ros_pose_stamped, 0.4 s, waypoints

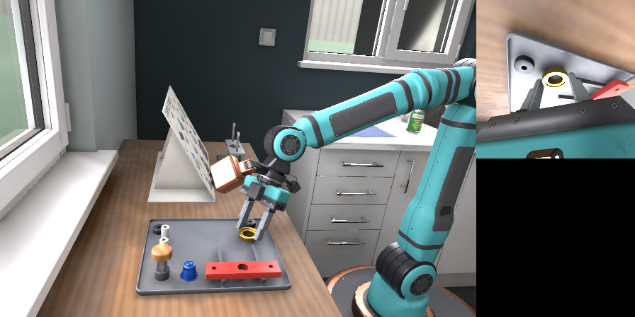R 609 104 27, 34 23 -91, -56 83 0, 49. Camera 784 800 473, -17 -92 -35, -98 16 8
pose: {position: {x: 0.6093, y: 0.1041, z: 0.0270}, orientation: {x: -0.285, y: 0.935, z: 0.063, w: 0.199}}
gripper: {position: 0.0495}

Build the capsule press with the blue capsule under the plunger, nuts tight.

pose: {position: {x: 0.6072, y: 0.0693, z: 0.0585}, orientation: {x: -0.263, y: 0.942, z: 0.058, w: 0.199}}
gripper: {position: 0.0395}
